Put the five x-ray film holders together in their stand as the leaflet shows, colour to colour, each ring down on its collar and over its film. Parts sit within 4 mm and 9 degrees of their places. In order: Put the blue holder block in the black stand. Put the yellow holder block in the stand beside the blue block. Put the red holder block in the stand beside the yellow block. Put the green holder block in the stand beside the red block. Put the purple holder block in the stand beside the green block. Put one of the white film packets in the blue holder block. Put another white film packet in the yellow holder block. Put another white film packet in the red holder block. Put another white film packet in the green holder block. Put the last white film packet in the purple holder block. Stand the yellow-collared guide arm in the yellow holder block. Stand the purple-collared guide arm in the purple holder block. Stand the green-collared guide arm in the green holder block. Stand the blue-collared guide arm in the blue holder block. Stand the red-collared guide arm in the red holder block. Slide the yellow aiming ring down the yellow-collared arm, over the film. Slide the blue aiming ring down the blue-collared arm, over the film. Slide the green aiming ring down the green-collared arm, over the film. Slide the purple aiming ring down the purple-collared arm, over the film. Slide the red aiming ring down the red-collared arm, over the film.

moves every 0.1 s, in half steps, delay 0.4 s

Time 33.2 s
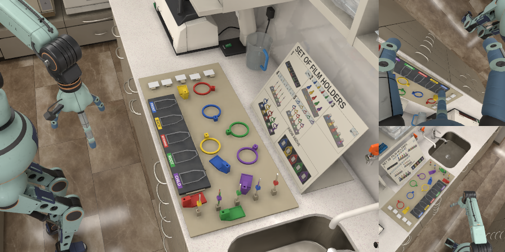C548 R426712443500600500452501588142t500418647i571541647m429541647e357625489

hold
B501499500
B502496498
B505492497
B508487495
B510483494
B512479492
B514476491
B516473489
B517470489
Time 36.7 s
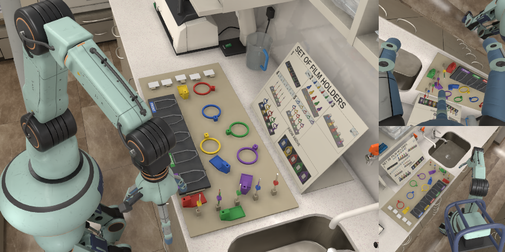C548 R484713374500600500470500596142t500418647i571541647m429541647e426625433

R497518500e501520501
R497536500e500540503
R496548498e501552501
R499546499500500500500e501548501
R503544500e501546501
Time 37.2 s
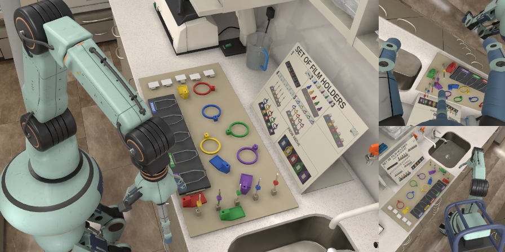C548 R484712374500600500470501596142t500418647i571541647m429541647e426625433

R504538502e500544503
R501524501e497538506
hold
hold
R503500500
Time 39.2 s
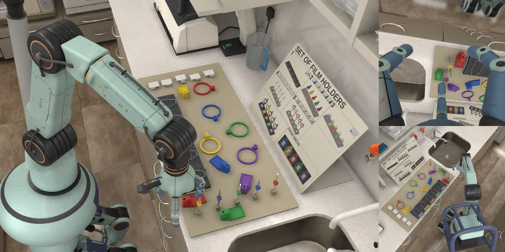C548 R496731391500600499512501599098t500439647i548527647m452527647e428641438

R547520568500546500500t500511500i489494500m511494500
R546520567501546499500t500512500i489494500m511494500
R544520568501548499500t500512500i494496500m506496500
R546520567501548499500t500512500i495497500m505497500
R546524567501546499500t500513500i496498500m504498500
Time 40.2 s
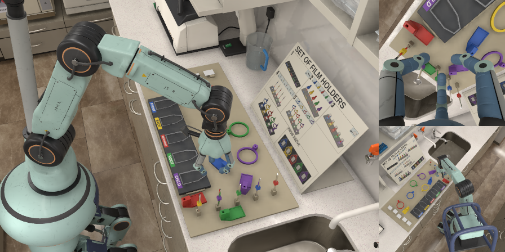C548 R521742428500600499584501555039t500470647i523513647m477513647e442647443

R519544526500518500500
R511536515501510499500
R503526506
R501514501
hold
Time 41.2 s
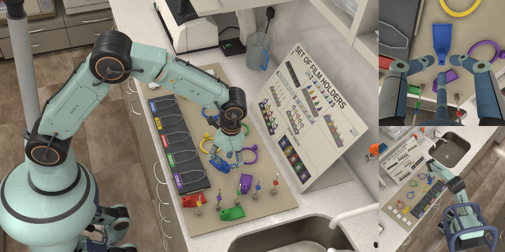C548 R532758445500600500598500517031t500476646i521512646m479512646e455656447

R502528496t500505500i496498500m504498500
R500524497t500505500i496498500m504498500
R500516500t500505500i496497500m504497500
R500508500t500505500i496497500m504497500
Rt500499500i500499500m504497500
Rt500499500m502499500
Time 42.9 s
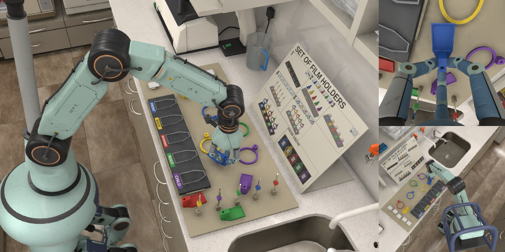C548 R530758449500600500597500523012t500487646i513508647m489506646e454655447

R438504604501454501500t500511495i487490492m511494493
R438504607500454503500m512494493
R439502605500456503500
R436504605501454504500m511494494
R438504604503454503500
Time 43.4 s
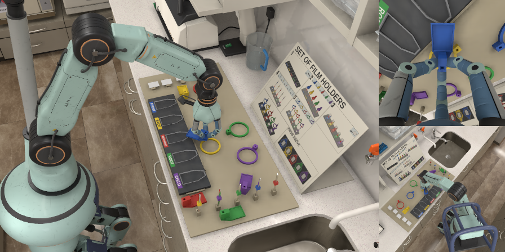C548 R516756472500600499583501556011t500487646i513508646m489506646e443649455

R438504604503456503500
R441504598503458503500
R447504587501462501500
R461506566501470501500
R474506546501480501500t500509495i489491493m509495495
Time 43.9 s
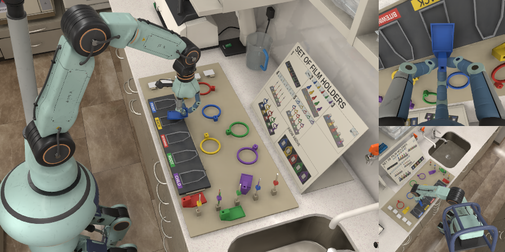C548 R497757504499600498548502588011t500487647i513508646m489506646e438648463

R488506522t500508496i490491494m507496496
R497502506501498501500i491492494
Ri491492495m506496497
hold
R500502500
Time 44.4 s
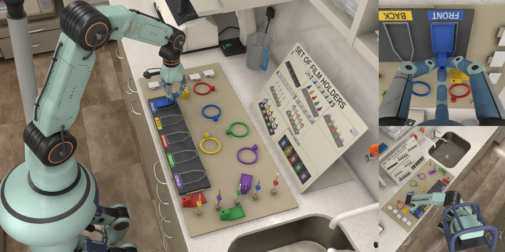C548 R486758522499600498522503597011t500487646i513508646m489506646e436649470

R501504501501502501500
R504506502501502504500
R507508502
R507508502500502503500
R504508502
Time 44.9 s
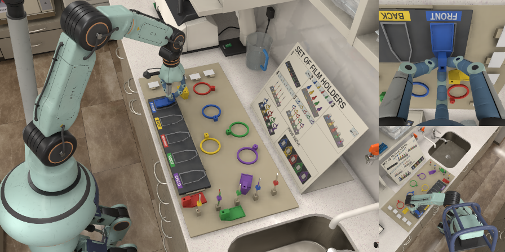C548 R486758523498600498522502597012t500487646i513508647m489506646e437649471

R501510501
R500510500
R500510500501500501500t501509496i489491494
Ri489491493m507495496
R500502500500500500500t501510495i488490493m508495496
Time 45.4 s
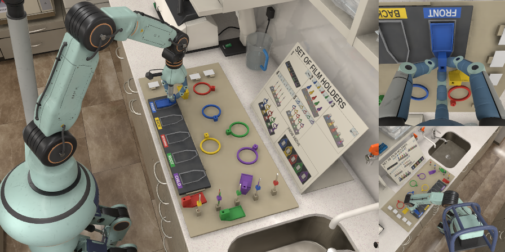C548 R487761523495600499524502597012t500487646i513508647m489506646e439651472

Rt501511495i487490492m509494495
Rt501512494m510494494
Rt501509496i490492494m507496496
Rt500503499i496497499m502499499
Rt500499500i501500500m499501500
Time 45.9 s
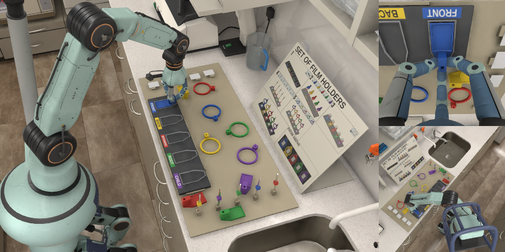C548 R487762523495600499524502597011t500487646i513507646m490506646e439651473

Rt500497500i503502500m497502500
Rt500495500i505502500m496502500
Rt500493500i505503500m493504501
Rt500495500i503502500m495503501
Ri501501500
R500496500t500497500i502501500m496502500
R501476501
R501452501
R501434501500502500500
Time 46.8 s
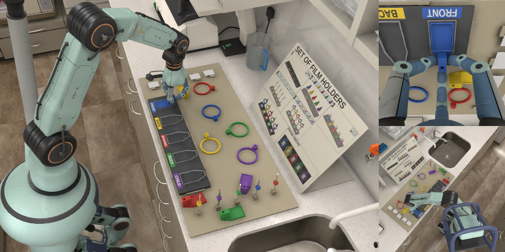C548 R487762523495600499524502597025t500479647i519511647m483510646e440652473

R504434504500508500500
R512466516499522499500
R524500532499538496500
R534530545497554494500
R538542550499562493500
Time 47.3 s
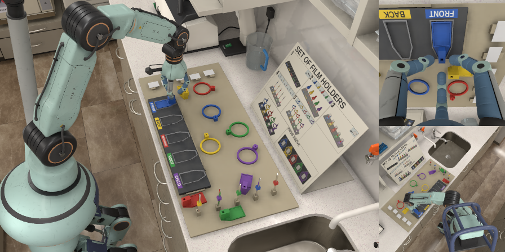C548 R487753523495600499524502597031t500476647i521512647m480511646e437649470

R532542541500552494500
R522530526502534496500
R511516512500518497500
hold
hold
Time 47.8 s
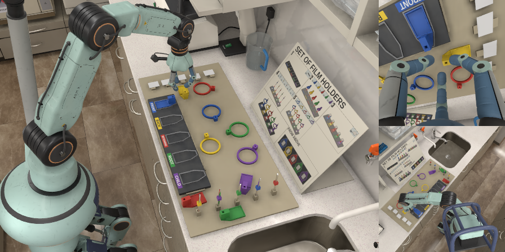C548 R494754532499600499559502581031t500476647i521512647m479512646e441654476

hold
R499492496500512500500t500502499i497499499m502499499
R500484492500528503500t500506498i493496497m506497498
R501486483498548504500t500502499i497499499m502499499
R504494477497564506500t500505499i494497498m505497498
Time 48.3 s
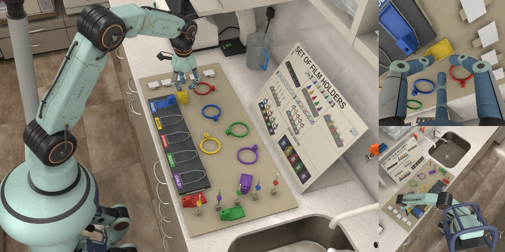C548 R497758536500600499572501570031t500476647i521512647m479512646e444657479

R502498476496570504500t500500501i501500501m500500501
R502500476496572504500t500502500i498499500m502499500
R502502476494572505500t500499501i502501502m499501502
R502506476493568504500t500503499i497498499m503499499
R502512482494554503500t500499501i501501501m498501501
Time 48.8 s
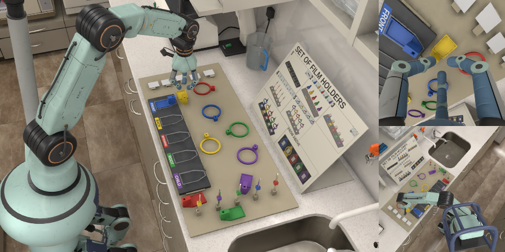C548 R497755533498600499588503548023t500480645i516509645m483510645e444656478

R502514487496536501500m499500501
R500510494499518501500i502501501
hold
R500500500
hold
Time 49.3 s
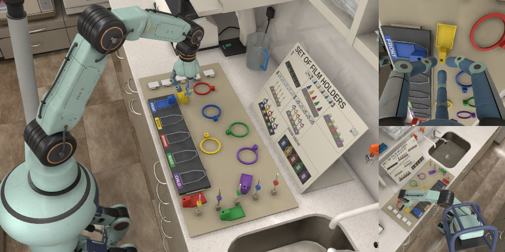C548 R498756527492600497599507485019t500482646i515509646m485509646e445656476

R500502500
R500514500
R500526500
R500530500
R497526500t500505500i496498500m505497500
R497516500
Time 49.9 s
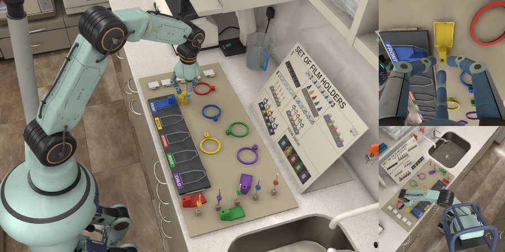C548 R498758525491600497596508473023t500480647i516509646m483510647e446656476

R500508500t500506500i496498500m505497500
Rt500501500i500499500m505497500
Rt500503499i498498499m503499499
R500500500t500507497i492495496m508496496
Rt500509495i489494494m510495494
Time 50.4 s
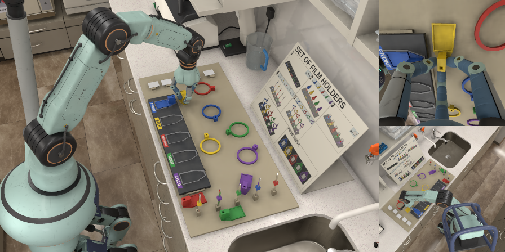C548 R497764526491600497596508473016t500484647i514508647m486508647e447658477

R500496500
R500478500500498500500m508495495
R500458497500492500500i491493495m508495495
R498434489500478500500
R495422480501460499500t500508497i491493495
R493438471501442499500i490493494m509495495
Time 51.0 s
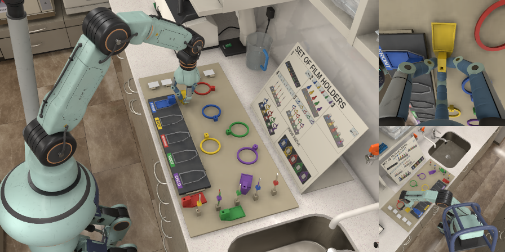C548 R497764525491600497596508473012t500486646i513508646m489507647e447658477

R493464466500432500500t500510496i488492493m510494494
R493488466500428500500t500511495i487491493m511494494
R493500466500428500500
R493508463500428500500
R493514463499428501500
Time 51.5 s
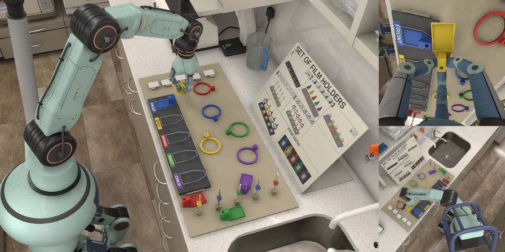C548 R496748521494600496600506502011t500486646i513508646m489506646e441652471

R491518464499428501500
R493522466497428503500
R493526466497430503500
R494530467497436503500
R494532476499450501500
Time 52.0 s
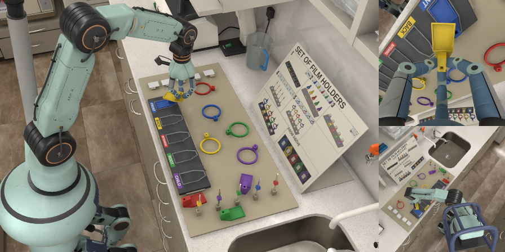C548 R495748513497600493581506558011t500486646i512508646m490506646e437648466

R495530486499470501500i488490492
R497518494
R500508497500496500500
hold
R500498500
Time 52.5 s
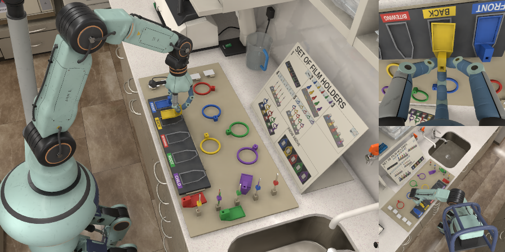C548 R493756503501600490527509596011t500486646i512508646m490506646e435647464

hold
hold
R501502501
R501506501501502501500
R504508502503502503500
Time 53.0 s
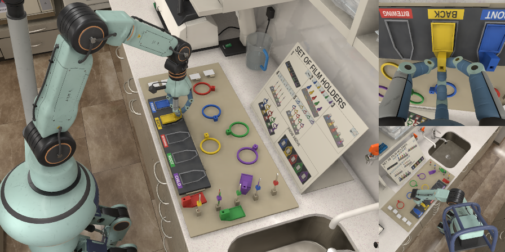C548 R493758502501600490521509597011t500486646i512507646m490506646e436647464

R504508502504500504500
R503508500504500504500
R500510500
R500510500
R500510500t501511495i488489492m509494495
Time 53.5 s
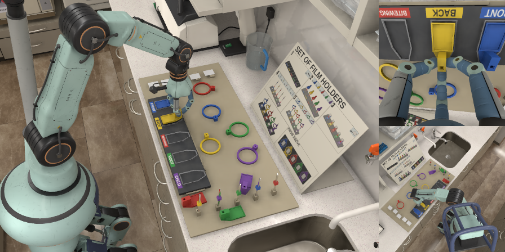C548 R493760503500600491522508597011t500486646i512507646m490506646e437648465

R500510500
hold
hold
R500498500
R500488500500500503500
R499488499498500504500
